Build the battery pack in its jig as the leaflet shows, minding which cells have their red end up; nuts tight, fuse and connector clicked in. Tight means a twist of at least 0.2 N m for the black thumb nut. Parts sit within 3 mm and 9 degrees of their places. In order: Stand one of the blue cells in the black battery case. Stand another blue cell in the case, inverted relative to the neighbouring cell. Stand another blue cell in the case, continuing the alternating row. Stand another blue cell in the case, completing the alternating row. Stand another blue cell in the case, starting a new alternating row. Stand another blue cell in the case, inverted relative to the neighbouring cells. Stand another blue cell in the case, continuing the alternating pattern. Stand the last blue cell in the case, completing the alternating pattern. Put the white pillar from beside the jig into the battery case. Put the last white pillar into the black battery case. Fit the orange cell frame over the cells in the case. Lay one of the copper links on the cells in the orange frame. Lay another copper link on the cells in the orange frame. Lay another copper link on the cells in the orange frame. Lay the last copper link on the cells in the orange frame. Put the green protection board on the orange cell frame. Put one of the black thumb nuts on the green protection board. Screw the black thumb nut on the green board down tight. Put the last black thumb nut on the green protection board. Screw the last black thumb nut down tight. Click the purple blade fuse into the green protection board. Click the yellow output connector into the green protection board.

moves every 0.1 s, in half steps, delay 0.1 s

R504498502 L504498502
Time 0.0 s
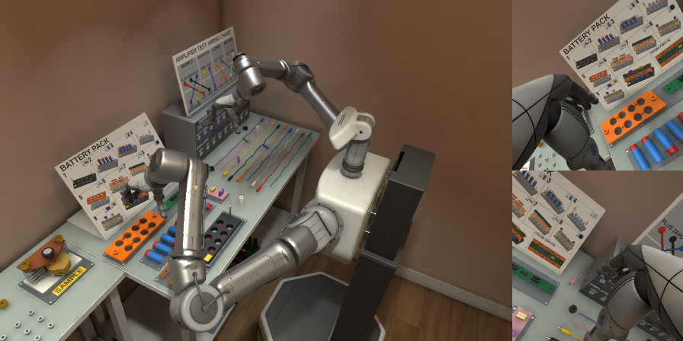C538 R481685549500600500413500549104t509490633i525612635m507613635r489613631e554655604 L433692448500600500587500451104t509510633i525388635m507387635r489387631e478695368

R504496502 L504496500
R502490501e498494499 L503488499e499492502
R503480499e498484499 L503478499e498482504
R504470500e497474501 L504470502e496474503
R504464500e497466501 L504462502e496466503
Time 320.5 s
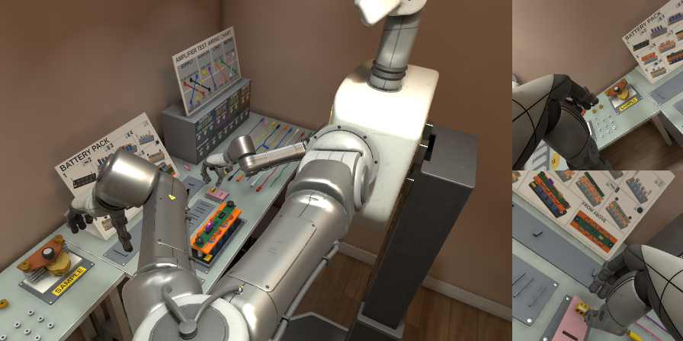C538 R472737530495600503411494546025t515530634i525571635m507572635r489543571e584679530 L433646380500600500589500454104t509510633i525388635m507387635r489387631e493587287

hold
R502508501
R502518501
R500526500
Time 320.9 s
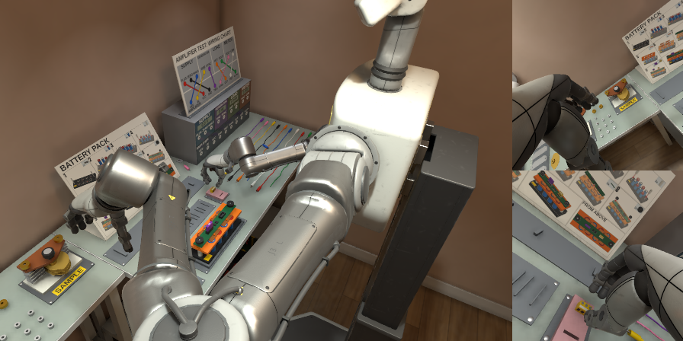C538 R472738530495600503411494546025t515530634i525571635m507572635r489543571e585679529 L433646380500600500589500454104t509510633i525388635m507387635r489387631e493587287

R500526500
R502522501
R502516501
R502510501
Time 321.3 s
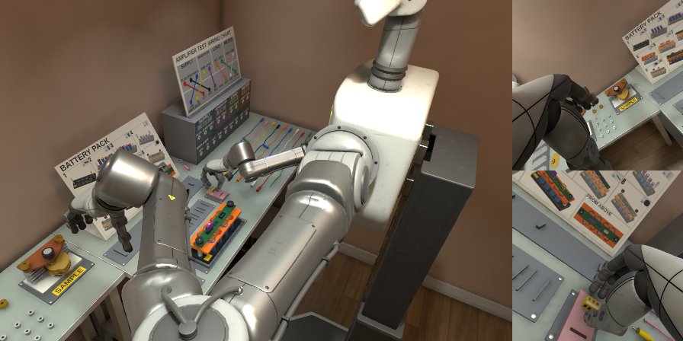C538 R472743530495600503411494546025t515530634i525571635m507572635r489543571e584680527 L433646380500600500589500454104t509510633i525388635m507387635r489387631e493587287

hold
hold
hold
Rt500503500i500498500m500497500
Rt501505500i500496500m500495500
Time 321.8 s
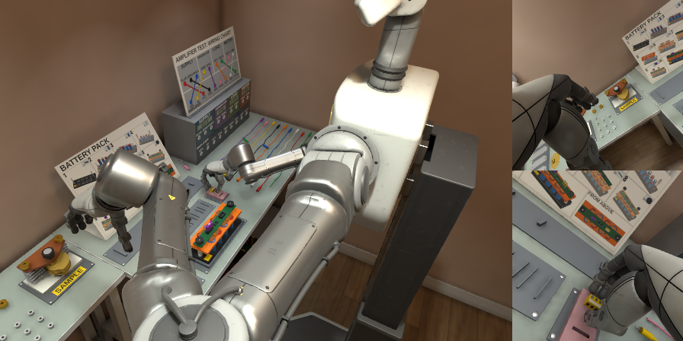C538 R472745530495600503411494546025t515530634i525571635m507571635r489543571e584681526 L433646380500600500589500454104t509510633i525388635m507387635r489387631e493587287

Rm500495500
Rt501504500i500496500m500495500
Rt501503500i500496500m500495500
Rt501503500i500496500m500495500
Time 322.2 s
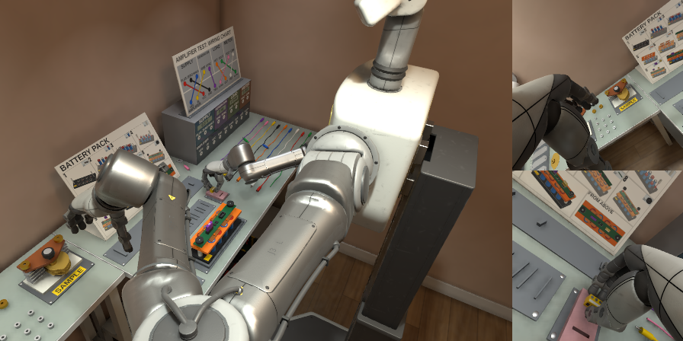C538 R472745530495600503411494546013t516536634i525566635m507565635r489543571e584681526 L433646380500600500589500454104t509510633i525388635m507387635r489387631e493587287

Rt501504500i500496500m500495500
Rt500499500i500498500m500500499
Rt502517494i499493497m499491495r500500499
Rt504535484i497484493m498483491r500500497
